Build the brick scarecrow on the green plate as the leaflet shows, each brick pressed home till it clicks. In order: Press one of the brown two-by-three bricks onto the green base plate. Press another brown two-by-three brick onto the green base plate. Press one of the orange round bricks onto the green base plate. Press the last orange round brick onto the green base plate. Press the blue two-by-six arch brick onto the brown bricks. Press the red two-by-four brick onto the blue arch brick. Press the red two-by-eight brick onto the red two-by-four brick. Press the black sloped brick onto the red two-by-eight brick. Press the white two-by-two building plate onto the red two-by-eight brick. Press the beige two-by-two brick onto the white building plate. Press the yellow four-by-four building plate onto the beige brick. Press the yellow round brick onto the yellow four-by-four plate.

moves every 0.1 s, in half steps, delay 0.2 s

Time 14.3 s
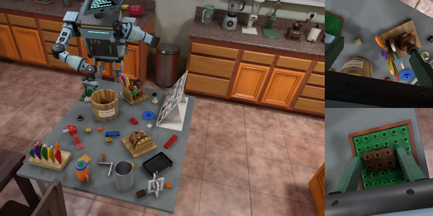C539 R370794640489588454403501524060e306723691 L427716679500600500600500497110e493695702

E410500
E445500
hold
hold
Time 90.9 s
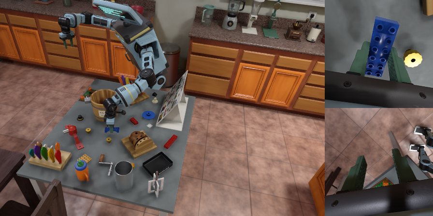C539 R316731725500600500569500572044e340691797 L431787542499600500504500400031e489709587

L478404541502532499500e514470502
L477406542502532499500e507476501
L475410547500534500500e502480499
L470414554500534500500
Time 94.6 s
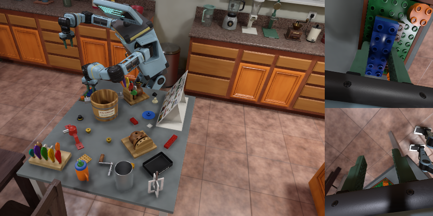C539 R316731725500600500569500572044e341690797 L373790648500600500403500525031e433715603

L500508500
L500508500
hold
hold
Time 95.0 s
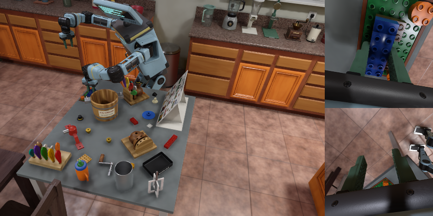C539 R316731725500600500569500572044e341690797 L373791648500600500403500524031e433716604

hold
L500510500
L500516500
L500520500
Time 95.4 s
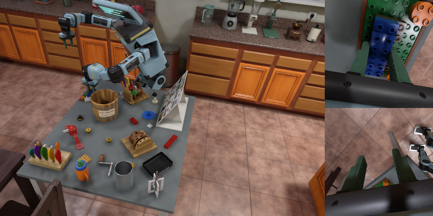C539 R316731725500600500569500572044e341690797 L373792648500600500403500524031e433716604

L500526500
hold
hold
L500516500
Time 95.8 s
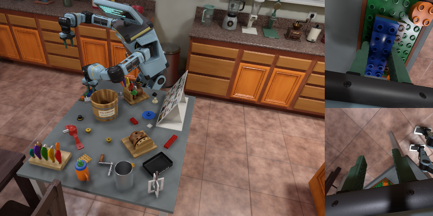C539 R316731725500600500569500572044e341690797 L373792648500600500403500524031e433716604

L500506500
L500500500
L500496500
L500494500
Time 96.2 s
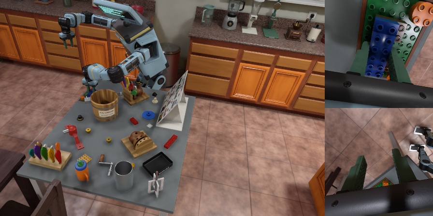C539 R316731725500600500569499572044e341690797 L373792648500600500403500524031e433717604

hold
hold
hold
L500502500
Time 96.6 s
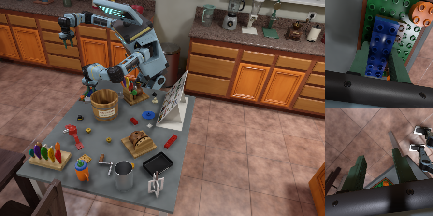C539 R316731725500600500569500572044e341690797 L373792648500600500403500524031e433716604

L500506500500500500513
L500506500
hold
hold
hold
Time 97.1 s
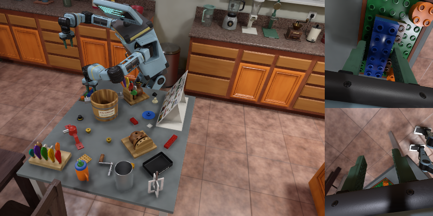C539 R316731725500600500569500572044e341690797 L373792648500600500403500524044e433717604

hold
L500480500
L502458499500498500536
L512444494502486499500
L528442490504474495500e521470480
L541442483503466494500e532466474
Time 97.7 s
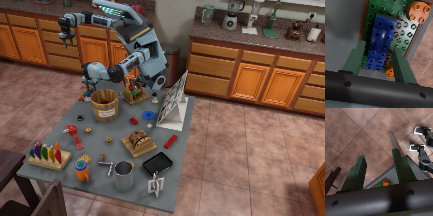C539 R316731725500600500569500572044e341690797 L373786648500600501403500522051e433715603

L550446479503464494500
L553448477503464494500
L557448475503464492500
L559450474503464492500
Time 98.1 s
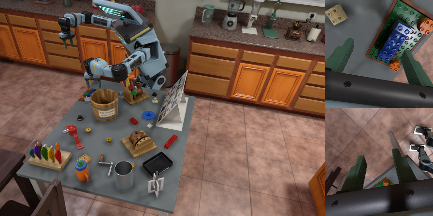C539 R316731725500600500569500572044e341690797 L383774644504600504400504497080e441708597

L560452473503464492500
L563452474502464490500
L561452475502466490500
L560452473502466490500
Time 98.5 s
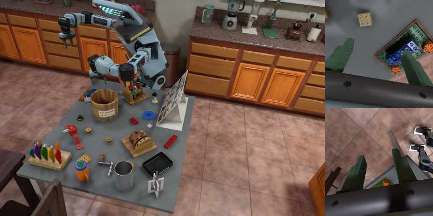C539 R316731725500600500569500572044e341690797 L396763638508599507405509470080e453703591

L562454472502464490500e563478487
L563458469500464491500e565478491
L562460468499466489500e566484493
L561462466499466489500e568488496
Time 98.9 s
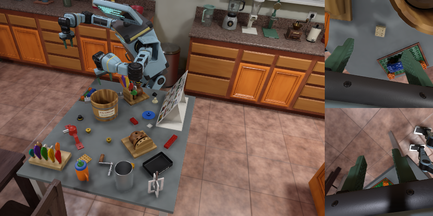C539 R316731725501600500569499572044e340690797 L409752632512599511418516446080e467699587

L563468465499464489500e570494500
L562472463499464489500e573494502
L563476460499466489500
L564480458499466489500
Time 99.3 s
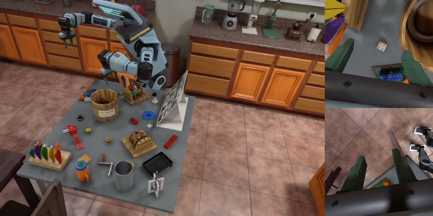C539 R316731725500600500569500572044e340690797 L423745625516598514437521426080e483696586

L563486456498466488500
L563492451498466488500
L562500450498466488500
L559508449495466487500
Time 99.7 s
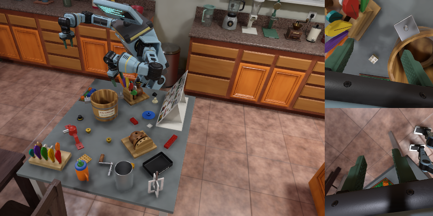C539 R316731725500600500569500572044e341690797 L437740615520596518460524412080e499697588

L552514448495466487500
L547520448495466487500
L543528448495466487500
L537536449495466487500
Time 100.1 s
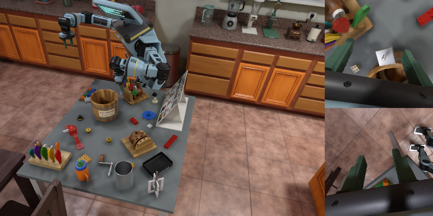C539 R316731725500600500569500572044e341690797 L449743604523595521487524404080e512699592

L530540450494466485500
L526546450494466485500
L522554452493468486500
L518560452493468486500
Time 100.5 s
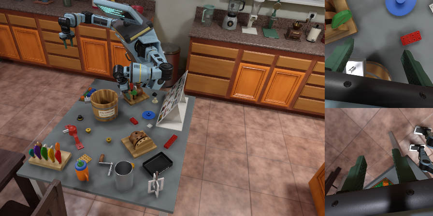C539 R316731725500600500569500572044e341690797 L457751593528593524515521403080e517700595

L516562453493468486500
L514564454493468486500
L512564458493468486500
L509566461493468486500
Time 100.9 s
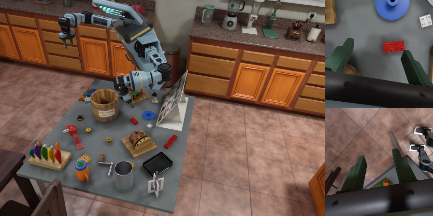C539 R316731725500600500569500572044e341690797 L461764582532591527540513409080e516701594

L508564469491470487500
L506552481492478489500
L504538491496486493500
L501520497
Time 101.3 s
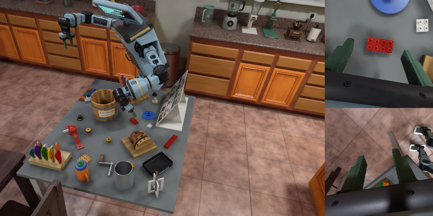C539 R316731725500600500569500572044e341690797 L463778575535589530561503421080e510703592

L500506500
L498500501498500501500
hold
hold
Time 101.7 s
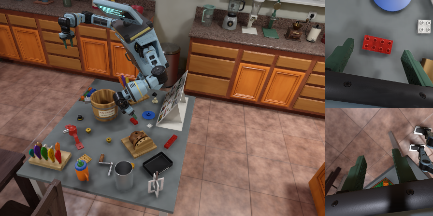C539 R316731725500600500569500572044e341690797 L464782574535588531564501423080e508704591

L506516503
L514534509
L516550510
L510558506
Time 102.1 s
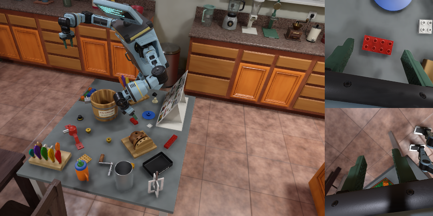C539 R316731725500600500569500572044e341690797 L464784575535589530564500423080e508704591

L504552503
L501538502
L500518500
L500506500
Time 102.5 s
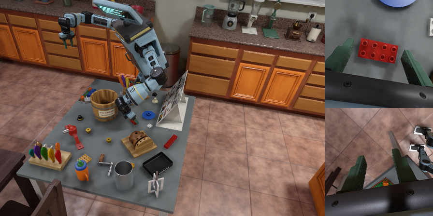C539 R316731725500600500569500572044e341690797 L466795576535588530564500423080e506707590

L500500500
L500500500500500500460
L500498500500500500460
L500500500500500500460
L500500500500500500460
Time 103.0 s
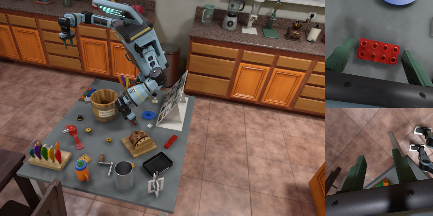C539 R316731725500600500569500572044e341690797 L466797576535589530564500423079e505707590

L500500500500500500490
L500500500500500500490
L500500500500500500490
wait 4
L500480500
L499458498500502500500
L491434491499504503500
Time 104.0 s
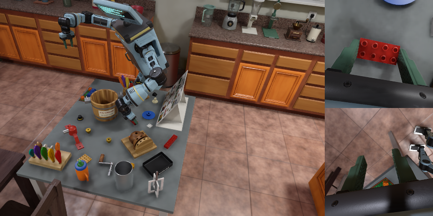C539 R316731725500600500569500572044e341690797 L466797576535589530564500423063e505707590

L485416488501506502500
L476408497500508500500
L473406509500508500500
L475408526498512501500
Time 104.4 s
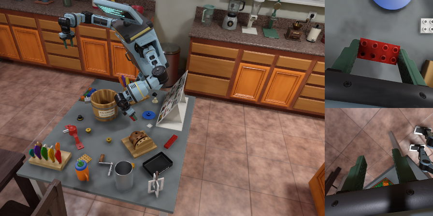C539 R316731725500600500569500572044e341690797 L464783574535589529562501422063e509704591

L479410542499514503500
L480414553499516503500
L482420557500516500500
L483438550500514500500
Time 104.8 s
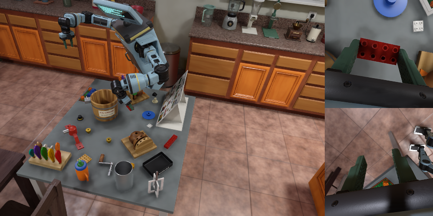C539 R316731725500600500569499572044e341690797 L459763580536590525555501417063e511702592

L483456541500512500500
L483464536500510500500
L479466538501510502500
L471466544501512502500
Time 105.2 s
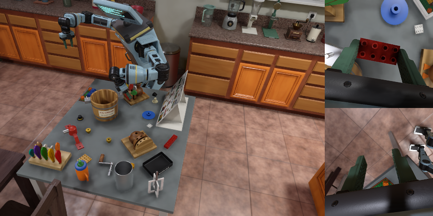C539 R316731725500600500569500572044e341690797 L455749590538590520546500411063e511700592

L463464551500514500500
L452466559500516500500
L439476566500516500500e430468482
L430490568500518500500e413470485
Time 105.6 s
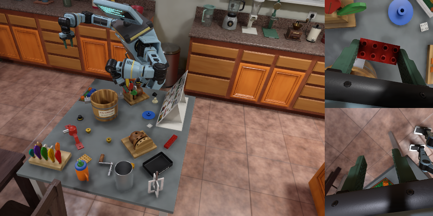C539 R316731725500600500569500572044e341690797 L449741600539591516537501407063e505698590

L423500568499518503500e402472490
L421512564501516502500e397480497
L418518559501516502500
L419528556500518500500
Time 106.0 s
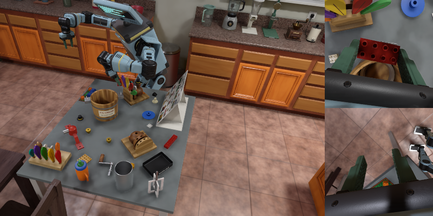C539 R316731725501600500569499572044e341690797 L435739614541591510525500403063e486691587

L419536552500518500500
L419542547500518500500
L419546544500518500500
L420550542500518500500e402512538
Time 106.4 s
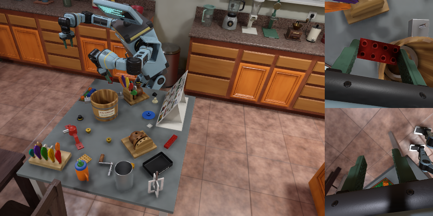C539 R316731725500600500569500572044e341690797 L417744627542591505512500401063e462690589

L421552539500516500500
L421556539500516500500
L423558538502518499500
L424560535501518497500
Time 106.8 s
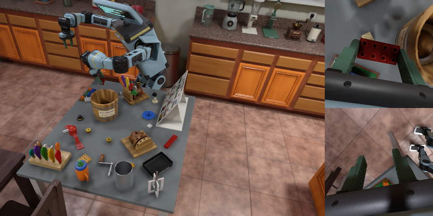C539 R316731725500600500569500572044e341690797 L399755636543590499498500400063e441693597

L425562534499518498500
L434564530499516498500
L445564524499516498500e447534559
L463560515500512500500e461528547
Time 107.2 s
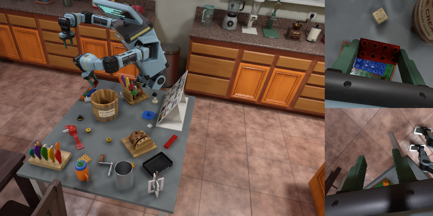C539 R316731725500600500569500572044e341690797 L382768645545589493485500401063e423701610

L482548505500508500500
L496532500
hold
hold
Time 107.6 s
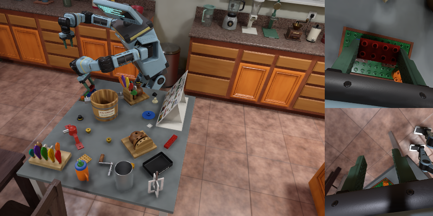C539 R316731725500600500569500572044e341690797 L374780648545589489476500403063e414708620

hold
hold
L500506496
L499512494
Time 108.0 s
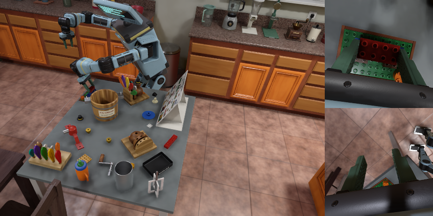C539 R316731725500600500569500572044e341690797 L374782648545589489476500403063e414709621

L500512496
L499510498
L500510500
L502508499
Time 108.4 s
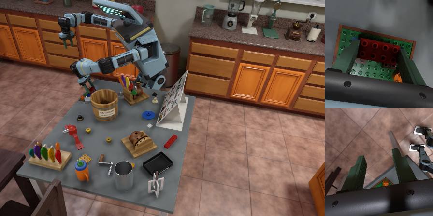C539 R316731725500600500569500572044e341690797 L374784648545589489476500403063e414710621

L502508499
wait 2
L502514499
L502520499
L504524498499500503500
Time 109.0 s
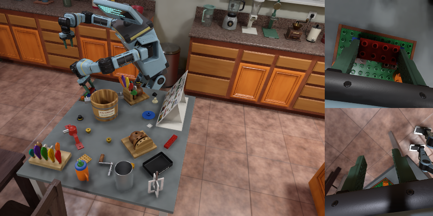C539 R316731725500600500569500572044e341690797 L374785648545589489476500403063e414711621

L504524498
hold
hold
L504516498
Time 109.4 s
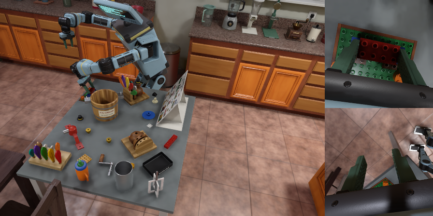C539 R316731725500600500569500572044e341690797 L374786648545589488476500403063e414711621

L502508499502500499500
L500502500
L500498500
L500496500
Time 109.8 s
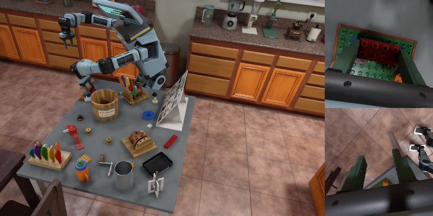C539 R316731725500600500569500572044e341690797 L374786648545589488476499403063e414711621

hold
hold
hold
hold
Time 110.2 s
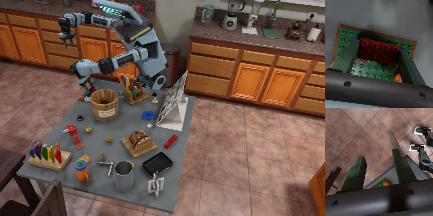C539 R316731725500600500569500572044e341690797 L374785647545589489476500403063e414711621

L500502500500500500513
hold
hold
hold
hold
